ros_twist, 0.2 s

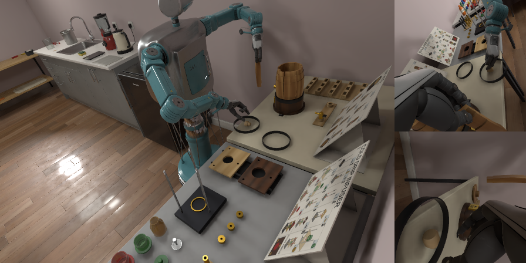R 418 -37 828, 70 1 -71, -2 100 0, 31, tips 15 15 124, 15 78 125, 6 44 74. L 390 245 1026, 0 0 -100, -53 85 0, 2, tips 15 -37 124, 24 -54 125, 6 -55 125. Base. Camera 899 -987 1575, -54 60 -60, 82 53 -21

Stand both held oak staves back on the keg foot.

right_twist: {linear: {x: 0.003, y: 0.001, z: -0.013}, angular: {x: 0.00, y: -0.02, z: 0.01}}
right_gripper: {position: 0.031}
right_thumb: {thumb_x: 0.000, thumb_y: 0.000, thumb_z: 0.000}
right_index: {index_x: 0.000, index_y: 0.000, index_z: 0.000}
right_middle: {middle_x: 0.000, middle_y: 0.000, middle_z: 0.000}
left_twist: {linear: {x: 0.000, y: 0.000, z: 0.000}, angular: {x: 0.00, y: 0.00, z: 0.00}}
left_gripper: {position: 0.000}
left_thumb: {thumb_x: 0.000, thumb_y: 0.000, thumb_z: 0.000}
left_index: {index_x: 0.000, index_y: 0.000, index_z: 0.000}
left_middle: {middle_x: 0.000, middle_y: 0.000, middle_z: 0.000}
cmd_vel: {linear: {x: 0.000, y: 0.000}, angular: {z: 0.00}}
